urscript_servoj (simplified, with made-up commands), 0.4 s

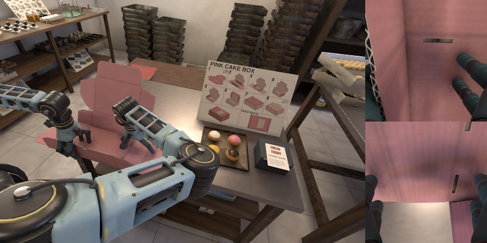R joints 68 45 -83 107 -119 81 155, 489 -156 877, 23 0 -97, 3 100 0, 112, tips 18 -66 131, 19 66 131, -19 68 130, -19 -66 131. L joints 73 34 -92 111 -109 84 80, 397 71 865, 3 -1 -100, 100 1 3, 66, tips 19 44 130, 19 -39 131, -19 -39 131, -19 43 131. Torso joints 705. Base. Camera 44 -416 1447, 74 15 -66, 26 -96 8
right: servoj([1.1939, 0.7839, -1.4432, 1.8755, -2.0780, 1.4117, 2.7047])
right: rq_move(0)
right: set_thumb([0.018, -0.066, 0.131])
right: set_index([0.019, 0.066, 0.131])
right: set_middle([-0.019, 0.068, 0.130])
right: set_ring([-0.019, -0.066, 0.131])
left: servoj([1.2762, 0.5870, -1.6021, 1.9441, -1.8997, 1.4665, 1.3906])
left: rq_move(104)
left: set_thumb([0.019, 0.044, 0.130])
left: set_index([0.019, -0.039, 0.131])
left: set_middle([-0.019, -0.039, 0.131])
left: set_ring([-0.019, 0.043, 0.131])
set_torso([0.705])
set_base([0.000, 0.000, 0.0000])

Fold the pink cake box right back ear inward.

right: servoj([1.2051, 0.8720, -1.4215, 1.8129, -1.9494, 1.4107, 2.5457])
right: set_thumb([0.018, -0.065, 0.131])
left: servoj([1.2675, 0.5803, -1.6050, 1.9195, -1.8811, 1.4660, 1.3737])
left: rq_move(139)
left: set_thumb([0.019, 0.039, 0.131])
left: set_ring([-0.019, 0.039, 0.131])
set_base([0.000, 0.000, 0.0001])
